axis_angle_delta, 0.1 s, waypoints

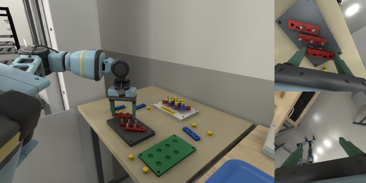R 415 -379 296, 0 0 -100, 0 -100 0, 110. L 256 588 53, -1 0 -100, -98 17 1, 81. Base. Camera 317 -4 388, 0 93 -36, 100 -1 -2

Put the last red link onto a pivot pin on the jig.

left position: 0.0 0.0 -1.7; rotation: -0.02 0.06 1.00 0.7; gripper: 7.2
